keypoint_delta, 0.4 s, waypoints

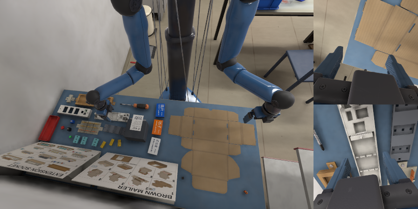R -391 878 380, 0 100 0, -14 0 -99, 71. L 441 813 287, 0 100 0, -100 0 -2, 94. Base. Camera 921, -9 89 44, 99 10 0

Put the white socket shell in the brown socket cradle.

R500521501500501499500500499 L500500500 B500500500
